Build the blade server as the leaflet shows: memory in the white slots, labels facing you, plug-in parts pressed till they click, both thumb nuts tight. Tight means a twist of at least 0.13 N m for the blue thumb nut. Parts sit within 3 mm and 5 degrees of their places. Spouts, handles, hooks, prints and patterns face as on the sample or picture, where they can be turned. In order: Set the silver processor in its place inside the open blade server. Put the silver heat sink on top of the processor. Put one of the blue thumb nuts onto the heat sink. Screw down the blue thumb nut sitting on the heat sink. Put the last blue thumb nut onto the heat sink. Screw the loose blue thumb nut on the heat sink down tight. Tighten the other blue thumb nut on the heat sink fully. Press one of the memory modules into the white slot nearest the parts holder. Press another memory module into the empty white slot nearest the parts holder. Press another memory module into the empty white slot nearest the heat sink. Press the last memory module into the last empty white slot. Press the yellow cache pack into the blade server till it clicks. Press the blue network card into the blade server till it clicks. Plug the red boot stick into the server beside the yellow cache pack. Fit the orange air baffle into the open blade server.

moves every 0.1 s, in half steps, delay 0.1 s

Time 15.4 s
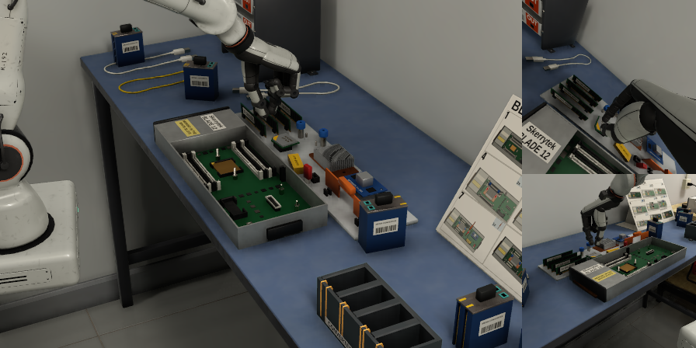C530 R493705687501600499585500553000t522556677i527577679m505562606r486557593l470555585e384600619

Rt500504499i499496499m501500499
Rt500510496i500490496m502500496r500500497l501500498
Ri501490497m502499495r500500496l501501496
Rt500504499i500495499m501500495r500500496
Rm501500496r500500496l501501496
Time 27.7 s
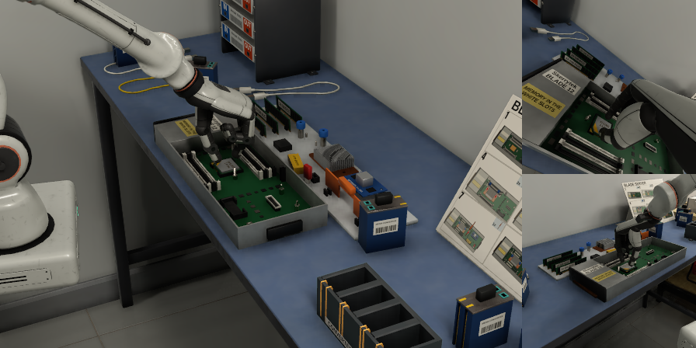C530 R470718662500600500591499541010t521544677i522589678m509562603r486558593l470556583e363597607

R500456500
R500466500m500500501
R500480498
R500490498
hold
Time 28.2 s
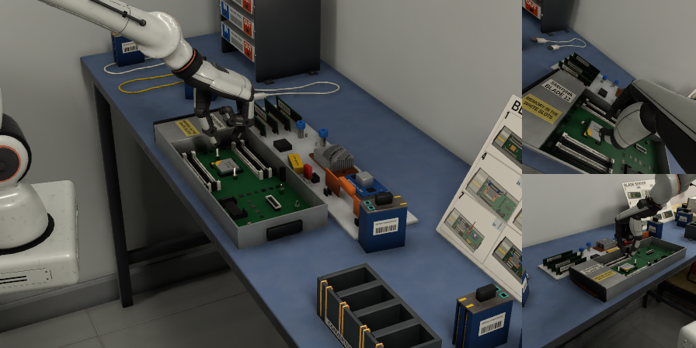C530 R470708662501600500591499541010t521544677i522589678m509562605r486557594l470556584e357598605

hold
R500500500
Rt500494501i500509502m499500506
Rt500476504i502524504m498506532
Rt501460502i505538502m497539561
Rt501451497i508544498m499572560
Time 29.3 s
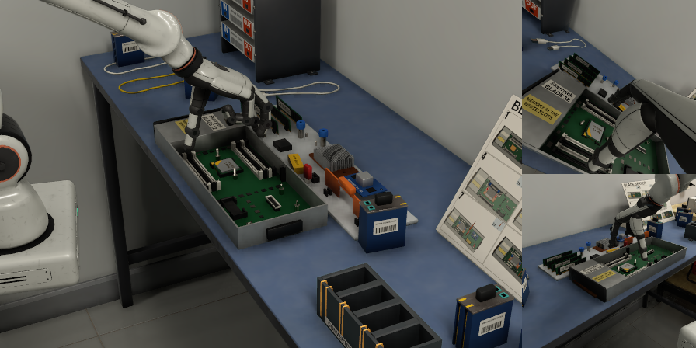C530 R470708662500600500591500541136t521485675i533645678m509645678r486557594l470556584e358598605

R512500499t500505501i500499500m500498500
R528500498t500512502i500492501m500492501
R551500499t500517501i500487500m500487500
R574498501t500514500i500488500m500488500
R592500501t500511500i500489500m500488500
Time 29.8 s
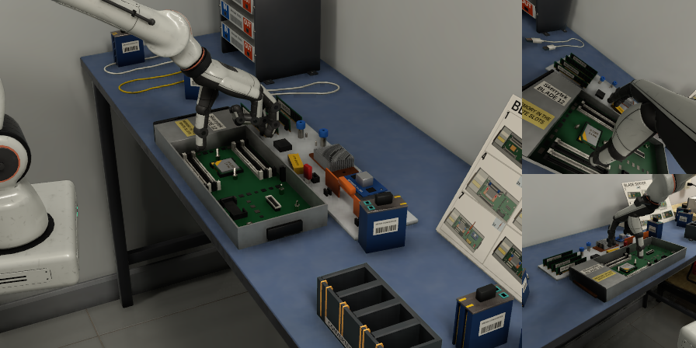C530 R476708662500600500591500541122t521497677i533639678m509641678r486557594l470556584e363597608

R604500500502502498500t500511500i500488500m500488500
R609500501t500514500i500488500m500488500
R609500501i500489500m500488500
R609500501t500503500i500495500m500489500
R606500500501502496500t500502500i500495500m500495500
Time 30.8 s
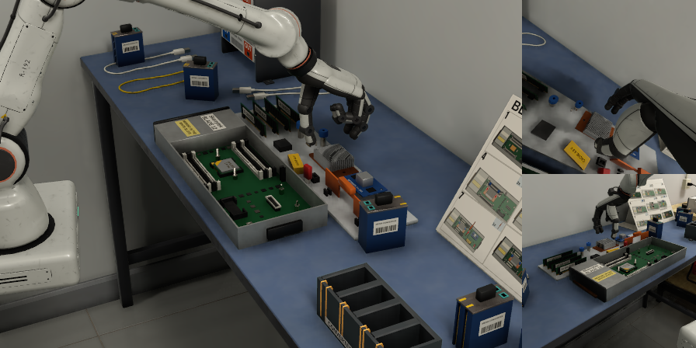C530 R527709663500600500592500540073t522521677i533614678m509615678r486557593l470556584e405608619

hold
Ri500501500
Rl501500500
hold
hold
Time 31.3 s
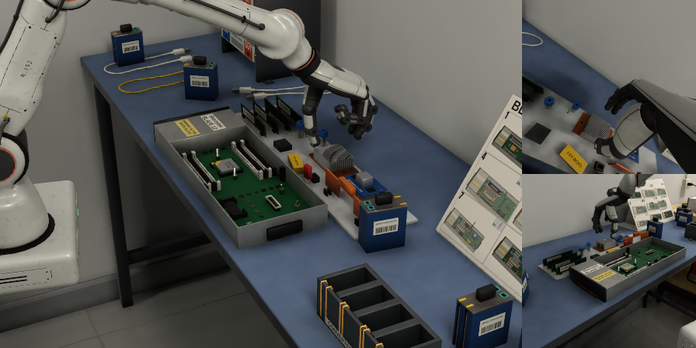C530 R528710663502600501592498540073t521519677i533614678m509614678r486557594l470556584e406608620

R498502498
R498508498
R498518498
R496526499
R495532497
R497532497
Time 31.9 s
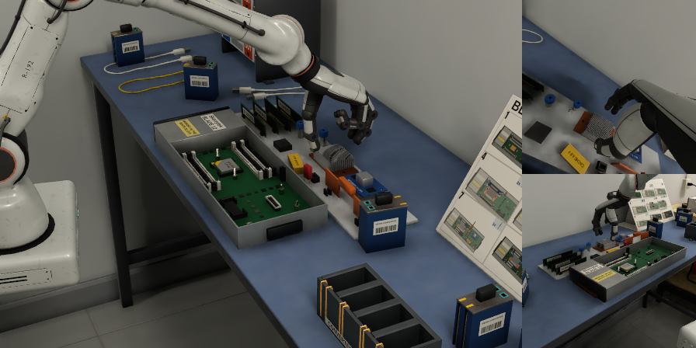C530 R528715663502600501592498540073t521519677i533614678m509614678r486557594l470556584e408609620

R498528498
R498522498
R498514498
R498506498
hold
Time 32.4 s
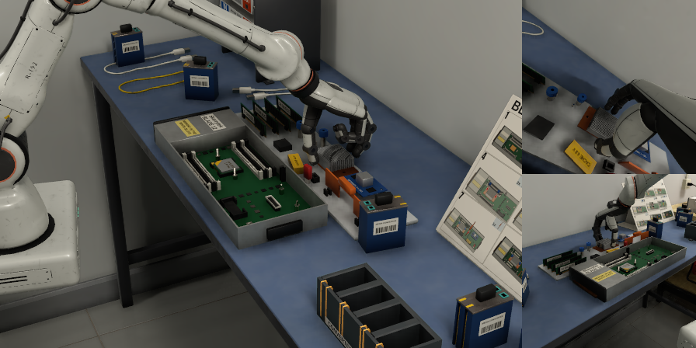C530 R528721663502600501592498540073t521519677i533614678m509614678r486557594l470556584e410610621

hold
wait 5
Rt500505500i500495500m500495500
hold
R498498498t500505500i500495500m500495500
Rt500504500i500495500m500495500
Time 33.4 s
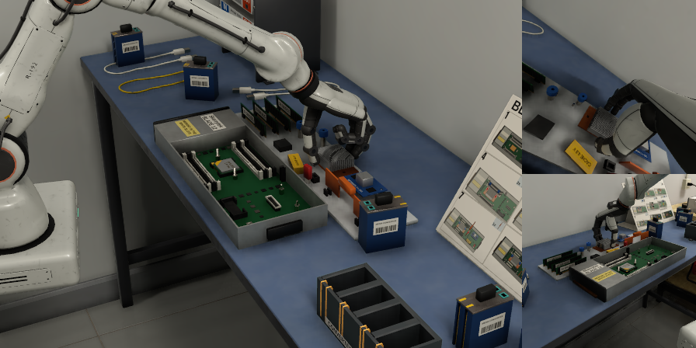C530 R528721663502600501592498540065t522523677i533609678m509610678r486557594l470556584e410610621

Rt500504500i500495500m500495500
Rt500504500i500495500m500495500
Rt500499500i500499500m500495500
Rt500505499i500497499m500498499r500500499l500500499
Rt501513498i500494499m500496498r500500496l500500496
Rt501519497i499492499m500493498l501500496
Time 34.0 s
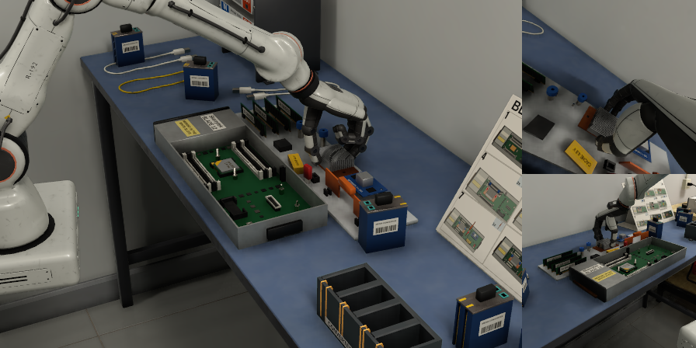C530 R528721663502600501592498540057t522526676i534604678m509604678r486557593l470556584e410610621

Rt501517497i499492499r500500496l501501496
Rt501518497i499490498m500491498r500500496l501501496
Rr500501496
Rr500501496l500501497
Rr500501496l500501497
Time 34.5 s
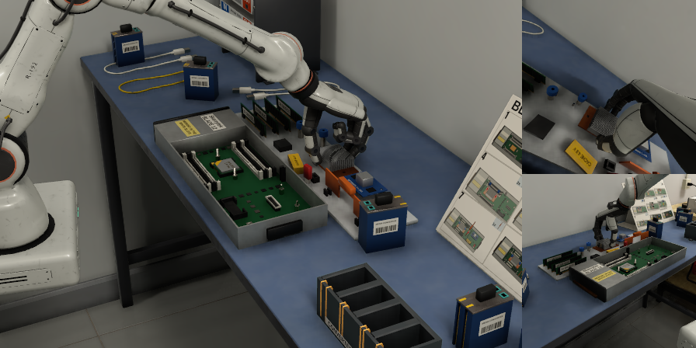C530 R528721663502600501592498540055t522527676i534604678m509604678r486557586l470557577e409610621

R498494498
R498488498r500501496l500501497
R498476498
R500460498
R494452499r499502499l500501499
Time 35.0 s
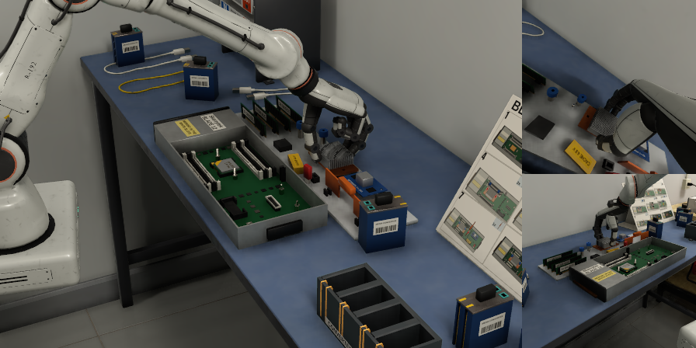C530 R527719663502600501592498540055t522527676i534604678m509604678r486558581l469559573e409610620

R481448498
R463450498
R442460496500498500500r500502499
R423474496
R409482497
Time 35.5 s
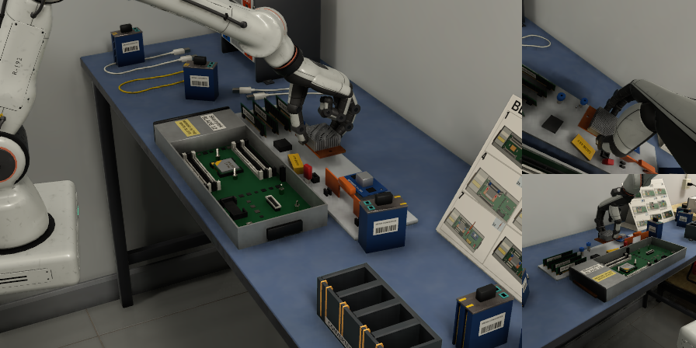C530 R516707663503600501591497540055t522527676i534604678m509604678r486561579l469560572e395603617

R401486497
R399488495
R397488496498498502500
R399488495
R403490496
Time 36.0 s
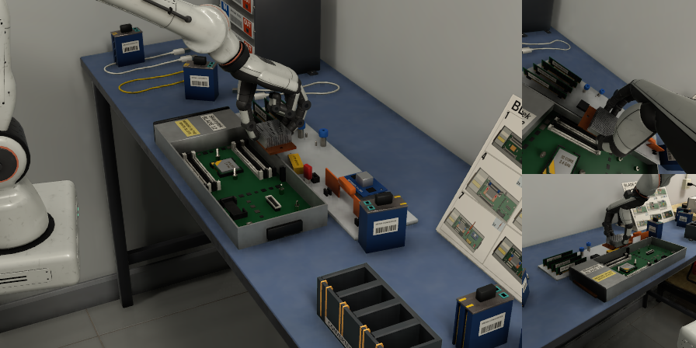C530 R489705662504600501591497541055t522527676i534604678m509604678r486561579l469560572e371598611

R409496497501498504500
R423504496
R440514497
R463524500
R480530500
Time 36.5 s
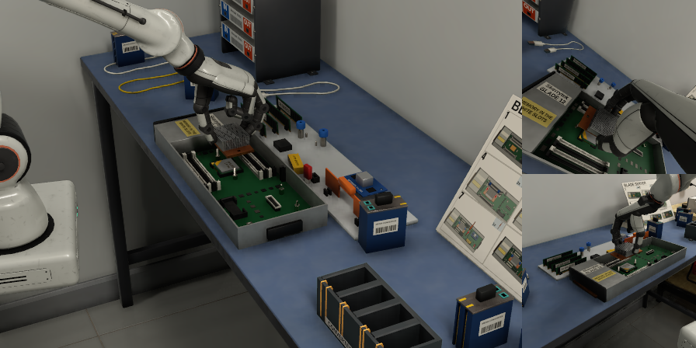C530 R471708661503600501591497541055t522527676i534604678m509604678r486561579l469560572e357598605

R494526499
R498518498
R500508498
hold
hold
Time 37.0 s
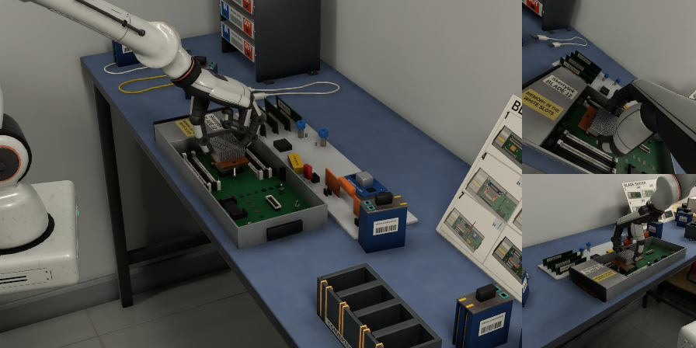C530 R470713661502600501591498542055t522527676i534604678m509604678r486561579l469560572e359598606

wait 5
R500498498
R500500498
R500502498
R498502498t502518497i499491499m499492498
R498504498
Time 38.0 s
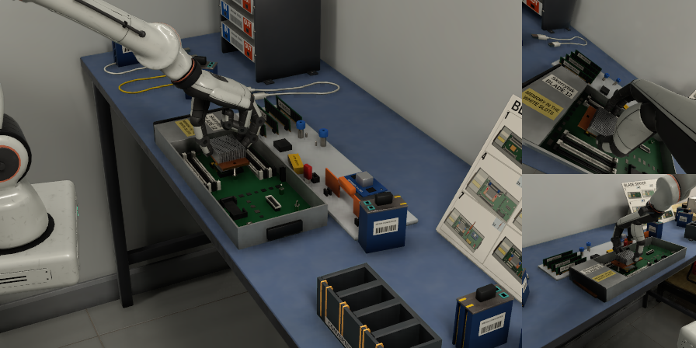C530 R470714661502600501591498542055t522527676i534604678m509604678r486561579l469560572e359598606

R500506498
R500508498
R500508498
R498508498
R498508498
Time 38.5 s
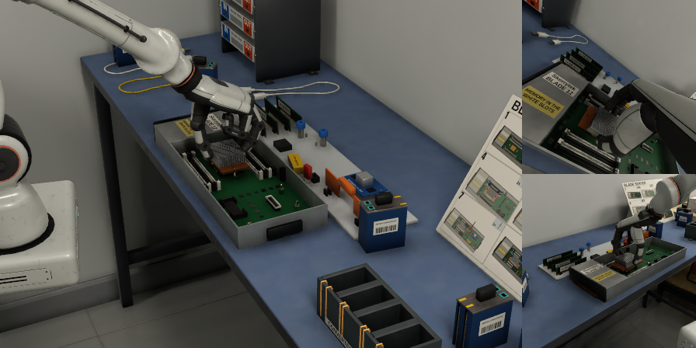C530 R470716661502600501591498542055t522527676i534604678m509604678r486561579l469560572e361598607

R500508498
R500506498
R500504498
hold
hold
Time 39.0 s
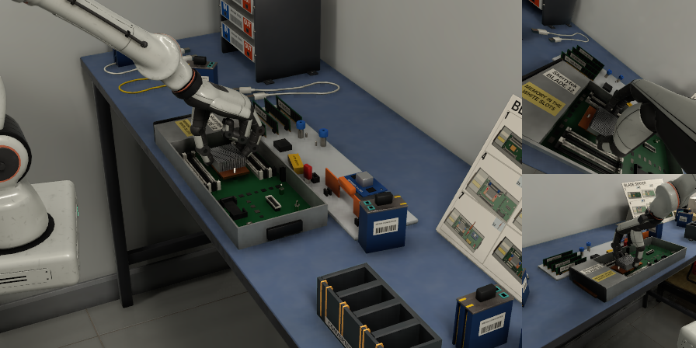C530 R470719661502600501591498542055t522527676i534604678m509604678r486561579l469560572e362597607

hold
R500498498t501509499i500495499m500496499
Rt501500500i500499500m500499500
Rt500499500i500501500m500501500
Rt500499500i500502500m500502500
Rt500499500i500502500m500502500
Rt500498500i500503500m500503500
R498500498t500492500i500509500m500508500r500497504l501497503
Rt499491500i500510500m500510500r500496505l500498503
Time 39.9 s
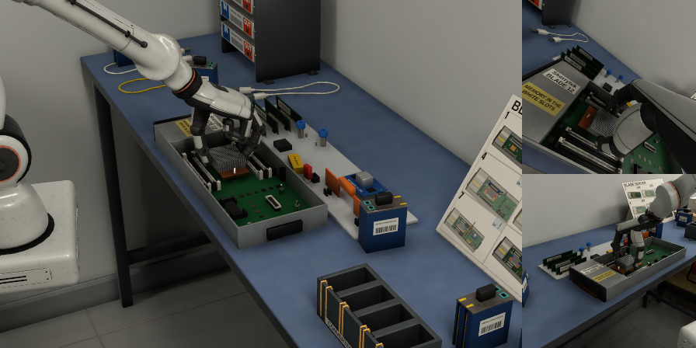C530 R470719661502600501591498542063t522523677i534608678m509608678r486561580l469559572e362597607

Rt499494500r500498509l501498508
Rr500499506l501499505
hold
Rr500500503l500500502
Rr500500503l500500502
Rr500500503l500500502
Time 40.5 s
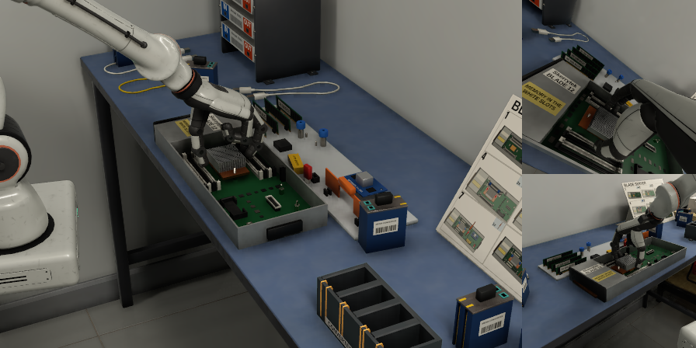C530 R470719661502600501591498542080t521516677i534617678m509617678r486557589l469556580e362597607

Rr500500503l501500502
Rl501500502
hold
Rl500499502
Rl500499501
hold
R500500500
hold
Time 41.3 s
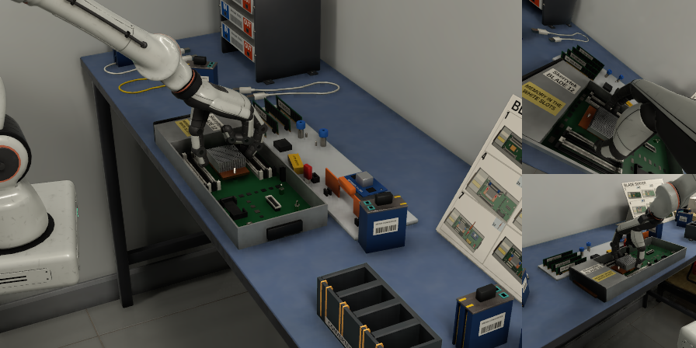C530 R470719661502600501591498542080t521516677i534617678m509617678r486557594l470555585e362597607

hold
hold
R500492498t500506500i500495500m500494500
R500484498t500511500i500489500m500489500
R500470498t500512500i500488500m500488500
R502460500t500511500i500487500m500488500
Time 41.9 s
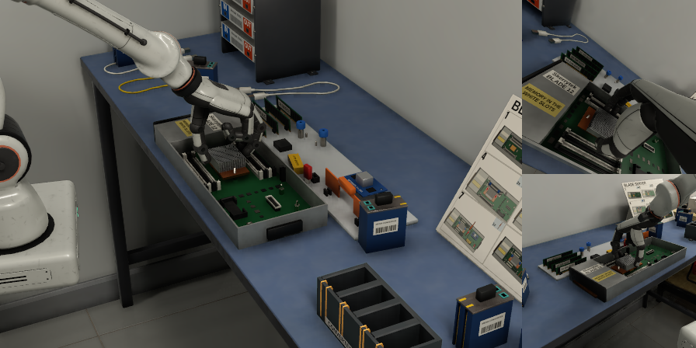C530 R470716661502600501591498542060t521525677i534607678m509606678r486557594l470555584e360598606

R510456506t500510500i500487500m500488500
R520458516t500510500i500493500m500489500
R537466531t500509500i500494500m500494500
R552478544t500501499i500496499m500498499
R566490558t501506498i499493498m500496498r500500497l501501498
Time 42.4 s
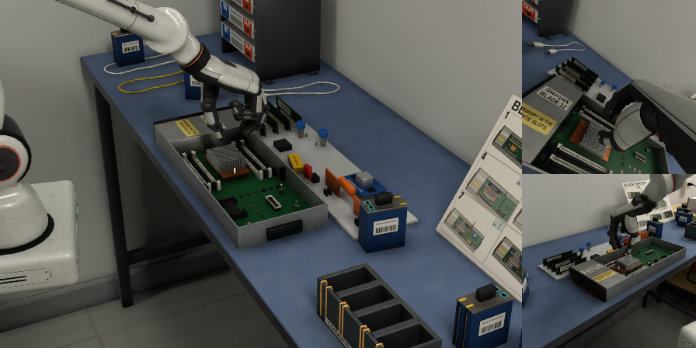C530 R476706666502600501591498541033t521539677i534594679m509593678r486557594l470555584e361598607

R573496562502500498500t500501500i500499500m500499500r500499500l501500500
R575500566t500507499i500498500m500497500r500500499l500500499
R573500564t501511498i499496499m500496499r500500496l500500497
R573500564t500499500i500501500m500501500r500500501l500500501
R570500561t499495502m500503501
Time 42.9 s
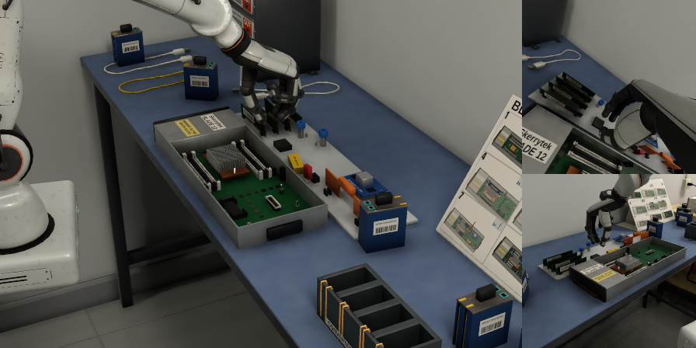C530 R496706684501600500591499542019t522548675i533588677m509588677r486557590l470556582e382600618

R557504547501498496500i501504501
R542506536
R525504521
R512504510
hold
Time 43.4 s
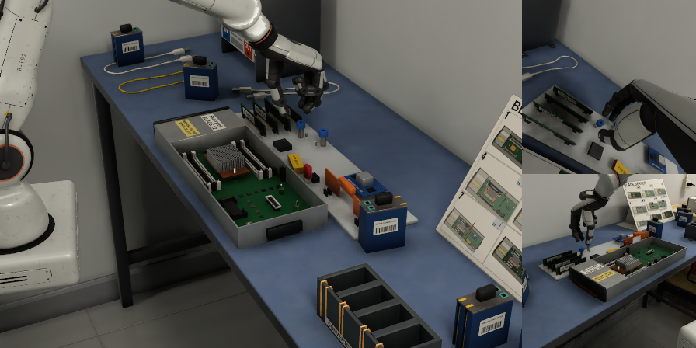C530 R508708694502600500591498542030t521541677i534592678m509592678r486557594l470555585e396605627

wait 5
R498496498
hold
hold
hold
R502500498
R504506499
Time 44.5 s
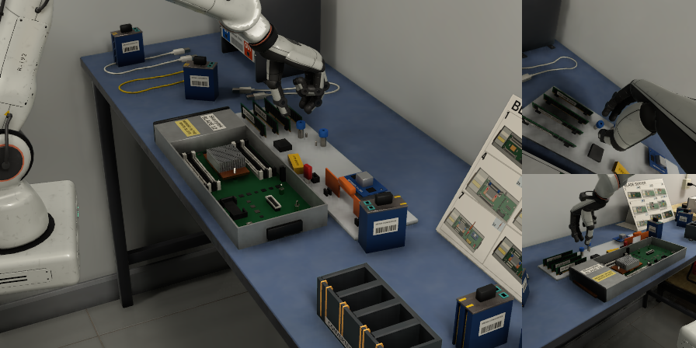C530 R509708695503600501591497542030t521541677i534592678m509592678r486557594l470555585e396605627

R506514501
R507520503
R507526503502502500500
R506530501
R504526499
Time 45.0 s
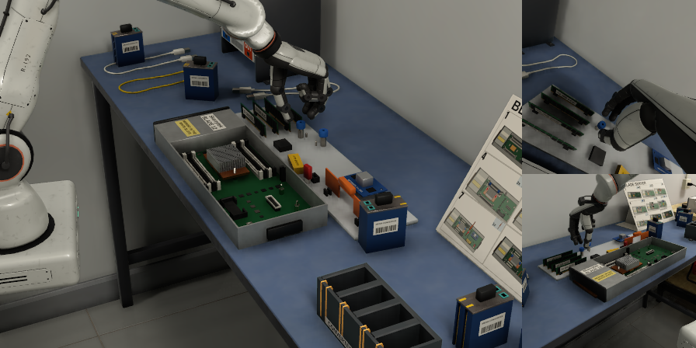C530 R511713696503600501591497542030t521541677i534592678m509592678r486557594l470555585e400607629

R500520498
R498512498
R498506498
hold
hold
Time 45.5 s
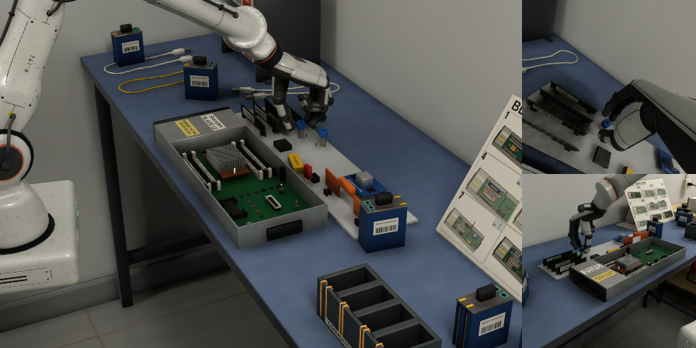C530 R511718696503600502591496542030t521541677i534592678m509592678r486557594l470555585e402608630

hold
Rt500507500i500495500m500495500
hold
Rt500507500i500495500m500495500
Rt500506500i500495500m500495500
Rt500506500i500495500m500495500
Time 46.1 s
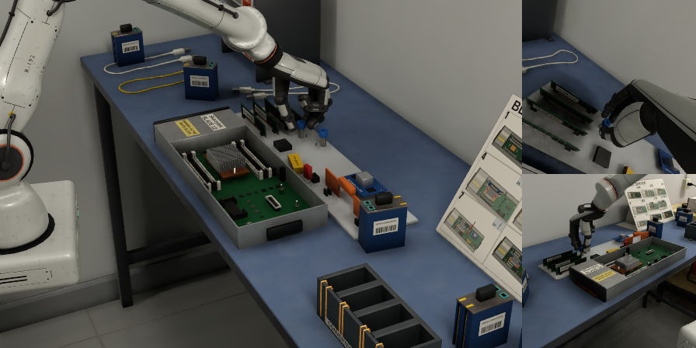C530 R511718696503600502591496542017t521548677i534586678m509586678r486557594l470555585e402608630

Rt500506500i500495500m500495500
Rt500503498i500499499m500499499
Rt501508497i499498499m500497498r500500498l500500498
Rt501513495i499496498m500495497r500500496l501500496
Rt501514496i499494498m500494497r500500496l501501496
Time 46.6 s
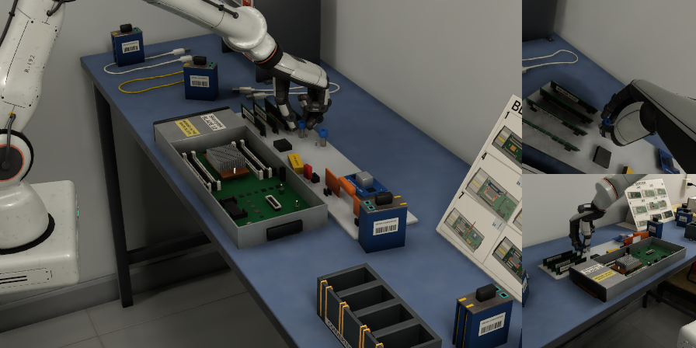C530 R511718696503600502591496542011t521551677i534584678m509584678r486557593l470555583e402608630

Rt501512496r500500496l501501496
Rr500500496l501501496
Rm499494498r500500496
Rr499501496l500501497
Rr499501496l500501497
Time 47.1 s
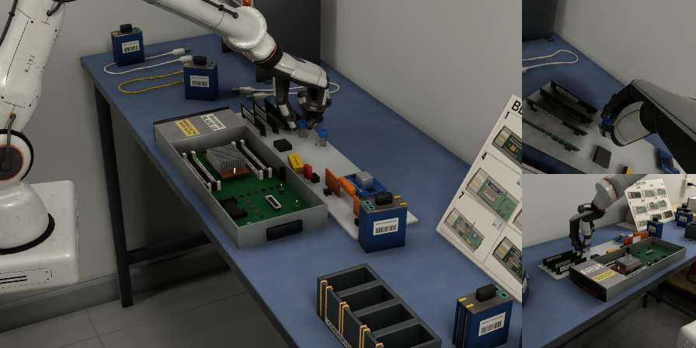C530 R511718696503600502591496542010t521552676i534583678m509584678r487557586l470557577e402608630

R500494498
R500486498t501508498i499496499m500495498r500501497l500501497
R497474497
R494462493r500502498l500501498
R488456484m500496498l500501499
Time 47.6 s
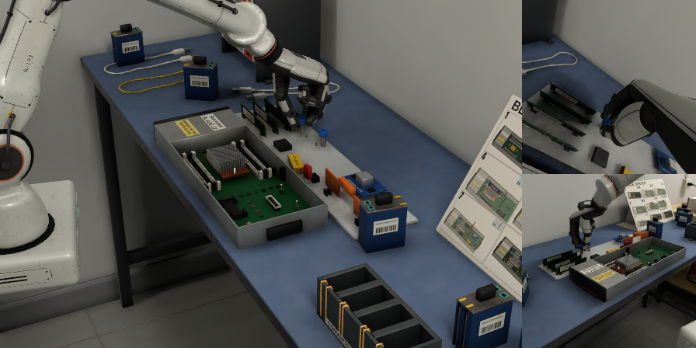C530 R511715696503600502591496542011t521552676i534583678m509584678r486558581l469559573e401608629

R477456470
R461464453r499502499
R447474434
R438484421t501510497i499495498m500495498
R433488418t501511497m500494498
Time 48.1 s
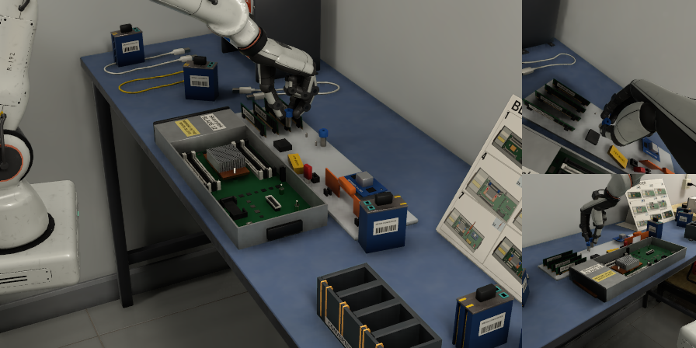C530 R502706684504600502591495541011t521552676i534583678m509584678r485561580l469560572e389602622

R431490415t501512496i498494498
R430488413
R431490415
R433492418t501512497
R441500425
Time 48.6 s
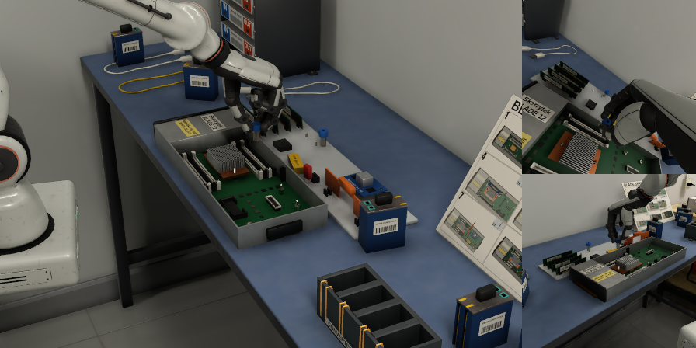C530 R484703662504600503591495541010t521552676i533583678m509584678r485561580l469560572e367597609

R452510439
R466522456497500503500
R480530474
R491528486
R497522495
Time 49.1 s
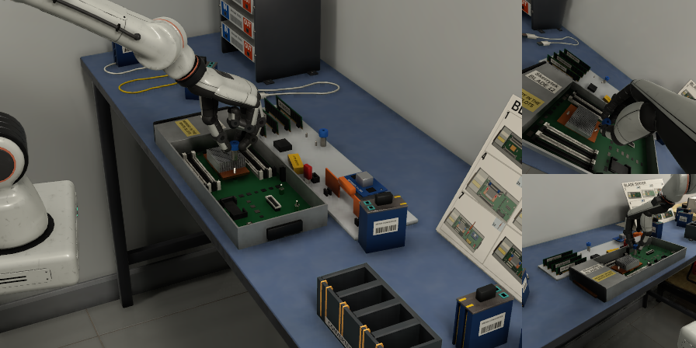C530 R474708650504600502591496542010t521552677i533583678m509584678r485561580l469560572e355598606

R500512498
hold
R500500498
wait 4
R500500500
hold
hold
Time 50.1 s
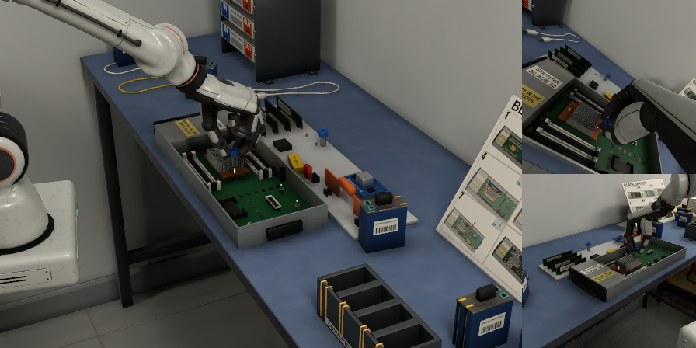C530 R474710650503600501591497542010t521552677i533583678m509584678r485561580l469560572e356598606

R500498500
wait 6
R498500498m499493497
R498502498
R498504500
R498506500
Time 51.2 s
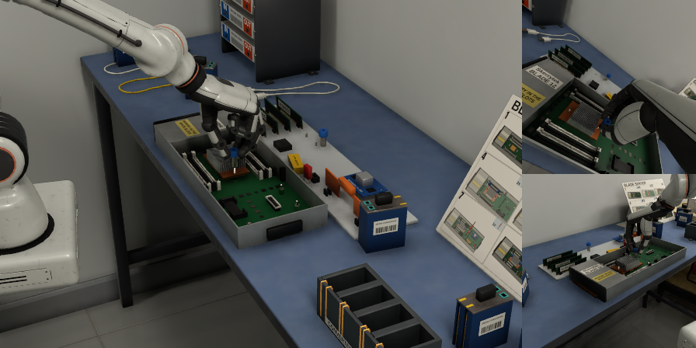C530 R473711650503600501591497542010t521552677i533583678m508583678r485561580l469560572e356598606

R500508498
R500510498
R500510498
R498508498
R498506498
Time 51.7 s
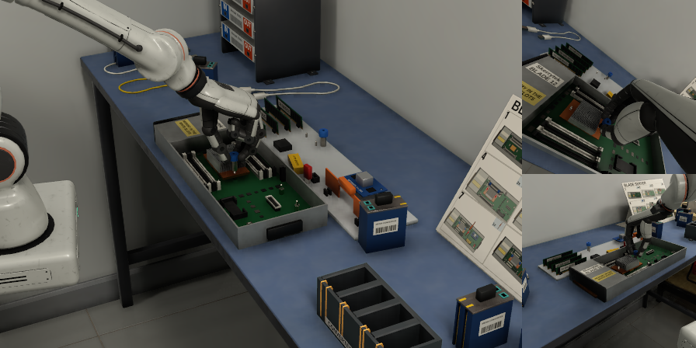C530 R473713650503600501591497542010t521552677i533583678m508583678r485561580l469560572e358598606

R500504500
hold
R498498498
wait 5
Rt501507498i500496499m500496498
Rt500501500i500499500m500499500
Rt500499500i500501500m500501500
Rt500498500i499502500m500501500
Rt500498500i500502500m500502500
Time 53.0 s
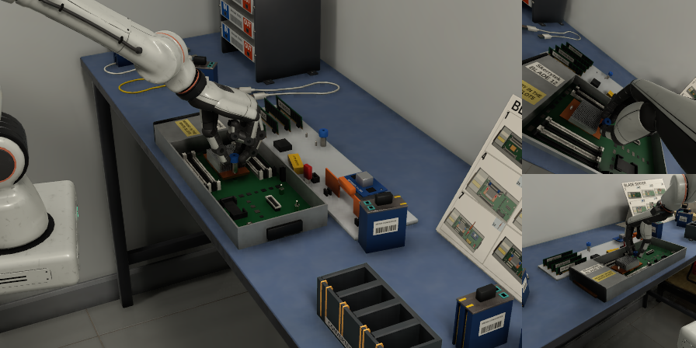C530 R473714650503600501591497542014t521550677i534585678m508585678r485561580l469560572e358598607

Rt500497500i500502500m500502500
Rt500493500i500506500m500506500r500499502l501498503
Rm500507500r501495505l501497504
Ri500502500m501504500r500497508l501497508
Ri500499500m501499500r500499505l500500505
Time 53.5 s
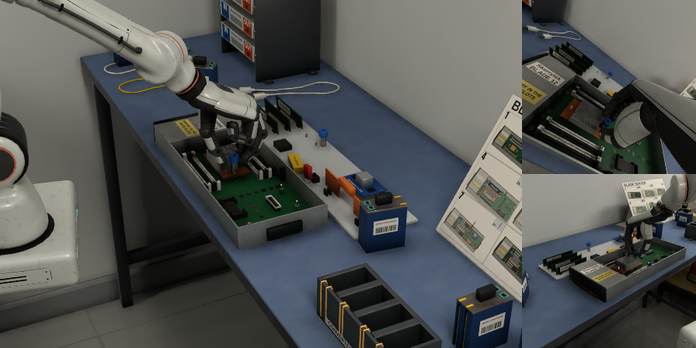C530 R473714650503600501591497542027t521543677i533591678m508592678r486557585l469556577e358598607

Rr500500503l500499503
Rr500500503l500500502
Rr500499504l501500502
Rr500500503l501500502
Rr500500503l501500502
